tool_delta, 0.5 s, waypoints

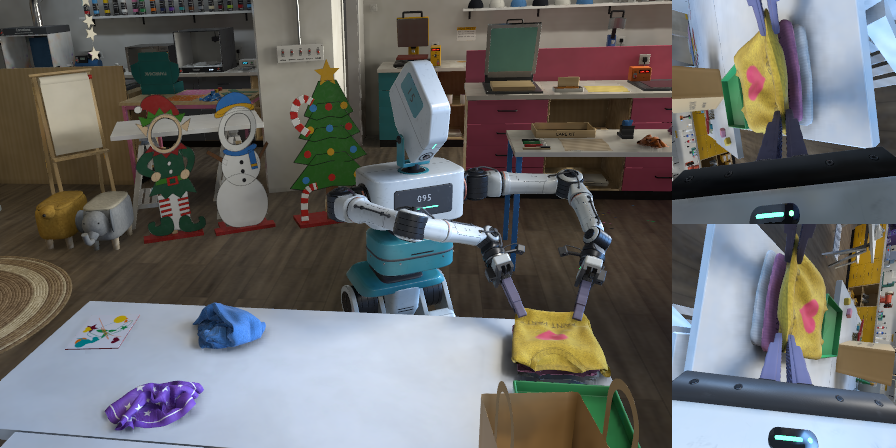R 491 892 1572, 24 61 -76, -11 -76 -65, 8. L 642 895 1548, -41 63 -66, 11 75 65, 7. Base. Camera 1725, -1 35 94, 100 4 0

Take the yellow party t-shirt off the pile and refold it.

R506697487513500505498 L503305487486500496497
